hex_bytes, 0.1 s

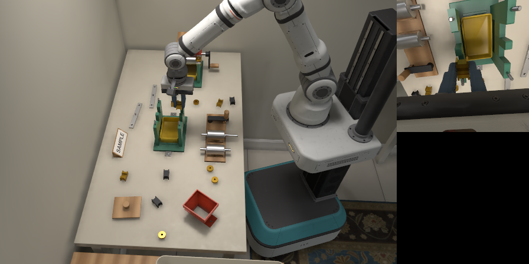R -76 984 940, 1 100 -1, -99 1 11, 19. Base. Camera 1142, 0 77 63, 100 1 0

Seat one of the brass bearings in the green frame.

7F17F582480A8127D1E59800800800
